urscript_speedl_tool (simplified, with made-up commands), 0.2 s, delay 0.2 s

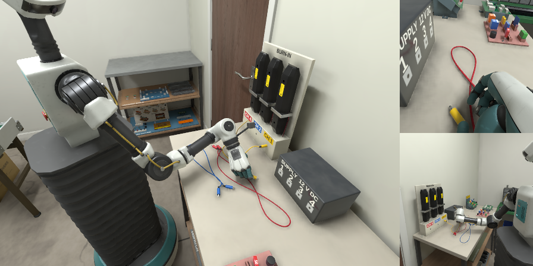R 193 635 564, 48 88 0, -1 0 -100, 16, tips 17 25 106, 17 69 108, 7 44 74, -10 40 66, -21 39 60. Base. Camera 660, -2 59 81, 100 3 0

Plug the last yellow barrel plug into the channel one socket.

speedl(in_tool([-0.008, 0.006, 0.044, -0.03, 0.02, 0.03]), a=5)
rq_move(211)
set_thumb([0.000, 0.000, 0.000])
set_index([0.000, 0.000, 0.000])
set_middle([0.000, 0.000, 0.000])
set_ring([0.000, 0.000, 0.000])
set_little([0.000, 0.000, 0.000])
set_base([0.000, 0.000, 0.00])
